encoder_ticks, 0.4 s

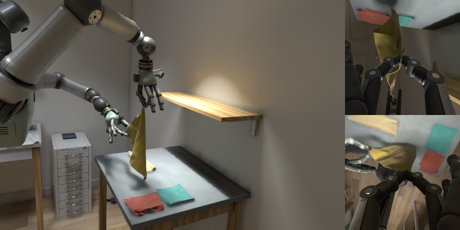R joints 143 12 -128 88 -58 51 -126, 559 -55 369, 6 11 -99, 40 -91 -8, 0, tips 0 -5 143, 23 78 145, 0 7 147, -23 78 145. L joints 83 69 -98 126 -17 2 -18, 522 88 195, 40 -80 -45, 91 41 7, 0, tips 0 6 145, 23 -87 141, 0 -6 148, -23 -78 145. Torso joints 702. Base. Camera 227 -1034 560, 42 88 -22, 91 -41 7
3678,2183,597,3053,1385,2625,614,0,0,-5,143,23,78,145,0,7,147,-23,78,145,2991,2837,930,3481,1855,2068,1846,0,0,6,145,23,-87,141,0,-6,148,-23,-78,145,702,0,0,2048

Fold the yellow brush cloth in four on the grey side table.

3672,2267,618,3155,1453,2509,588,0,0,18,130,23,79,145,0,-31,120,-23,79,145,3130,2826,925,3436,1667,2175,1880,0,0,-20,129,23,-87,141,0,35,118,-23,-78,145,702,0,0,2048
